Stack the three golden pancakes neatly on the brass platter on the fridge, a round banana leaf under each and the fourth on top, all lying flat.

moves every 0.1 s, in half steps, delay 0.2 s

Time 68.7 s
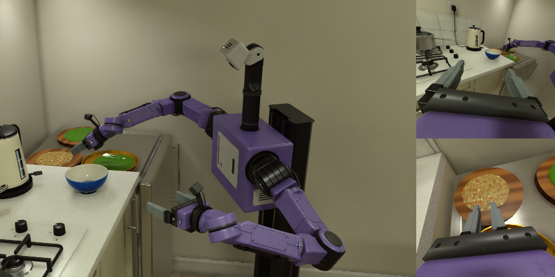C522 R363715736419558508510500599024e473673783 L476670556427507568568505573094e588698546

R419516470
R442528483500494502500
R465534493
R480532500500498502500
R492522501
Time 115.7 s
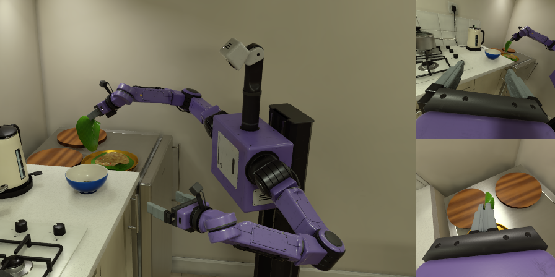C522 R381684753425559530537500593003e484671790 L476670556427507568568505573094e588698546

R548502378498492496500e465438465
R545500388498492496500
R535502413
R523502440500494498500
R512502469
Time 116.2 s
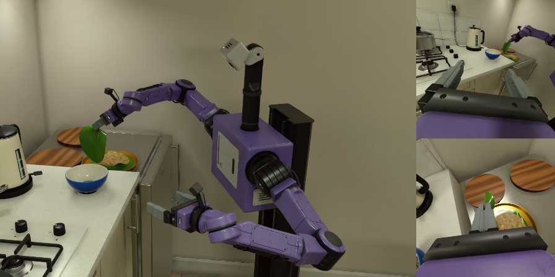C522 R392683726425561525532500595003e477659783 L476670556427507568568505573094e588698546

hold
hold
hold
R500500500
hold
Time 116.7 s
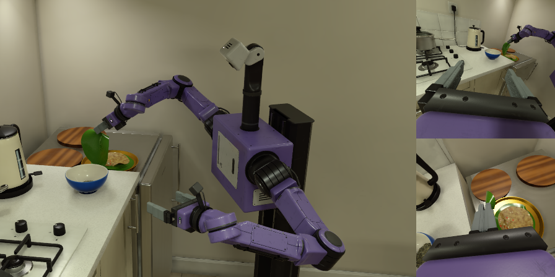C522 R395684718425562523529500596003e475654780 L476670556427507568568505573094e588698546

hold
hold
hold
hold
hold
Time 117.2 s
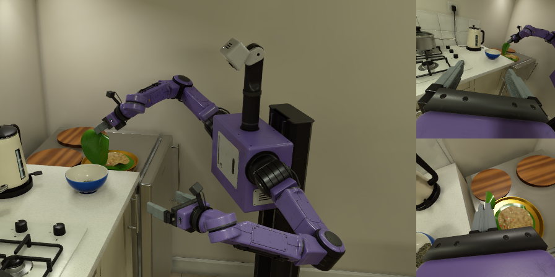C522 R395684718425561523529500596003e475654780 L476670556427507568568505573094e588698546

hold
hold
R503506510
R506516522
R509530539
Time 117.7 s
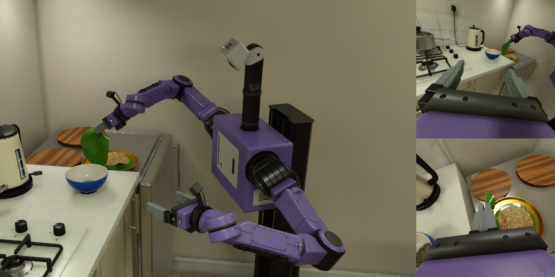C522 R395684718425561523529500596003e475654780 L476670556427507568568505573094e588698546

R514540553
R517550561498502500500
R517552563
R519556561
R519558559
